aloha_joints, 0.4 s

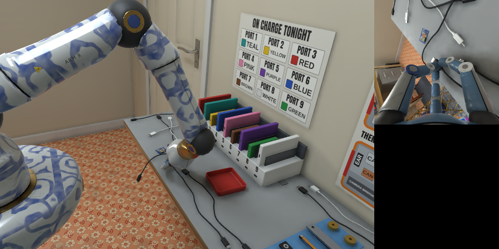R joints -7 60 -16 100 -103 -61 -156, 517 136 816, -1 71 -71, 0 -71 -71, 5, tips 0 -2 143, 14 5 145, -14 5 145. Torso joints 577. Base. Camera 198 -558 1367, 42 77 -47, 89 -46 4
[-0.125, 1.049, -0.275, 1.737, -1.806, -1.071, -2.720, 0.03, 0.000, -0.002, 0.143, 0.014, 0.005, 0.145, -0.014, 0.005, 0.145, 0.577, 0.000, 0.000, 0.000]

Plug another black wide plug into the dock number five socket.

[-0.134, 0.994, -0.287, 1.761, -1.833, -1.086, -2.686, 0.00, 0.000, -0.001, 0.143, 0.005, 0.004, 0.142, -0.005, 0.003, 0.142, 0.577, 0.000, 0.000, 0.000]
